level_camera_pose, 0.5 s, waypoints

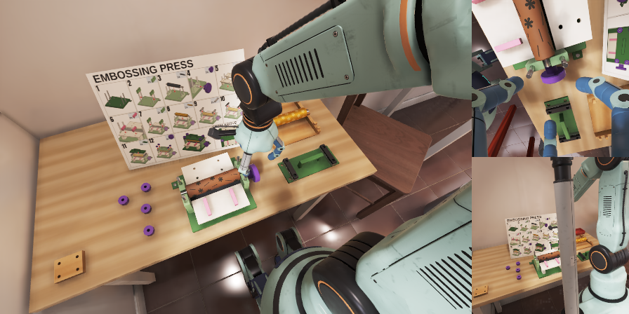R 46 486 280, 2 100 2, 44 -2 90, 74, tips 0 -46 147, 38 22 147, -39 22 147. Base. Head -22 60. Camera 642, 0 87 50, 100 0 0
R511622320502600502544498590074t500500500i500500500m500500500 B500500500 E500500

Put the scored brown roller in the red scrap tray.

R485626314499600500476500597068t500504500i499499500m503499500 E500499
